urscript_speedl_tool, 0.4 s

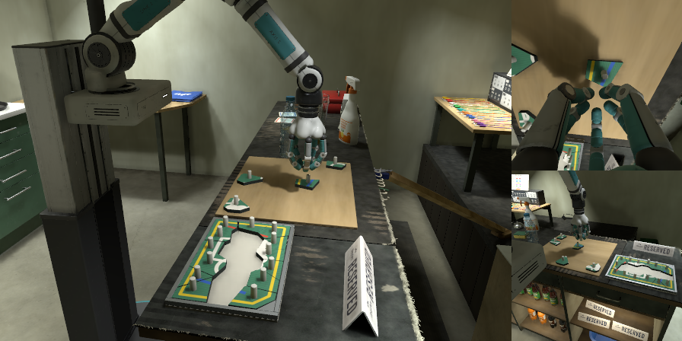R 149 416 1069, 0 100 0, 57 0 -82, 24, tips 0 -20 146, 19 -6 147, 12 16 146, -12 16 147, -19 -6 147. Base. Camera 505, 0 38 93, 100 0 0

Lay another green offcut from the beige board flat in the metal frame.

speedl(in_tool([0.066, -0.031, 0.000, 0.00, 0.00, 0.00]), a=5)
rq_move(215)
set_thumb([0.000, 0.000, 0.000])
set_index([0.000, 0.000, 0.000])
set_middle([0.000, 0.000, 0.000])
set_ring([0.000, 0.000, 0.000])
set_little([0.000, 0.000, 0.000])
set_base([0.000, 0.000, 0.000])
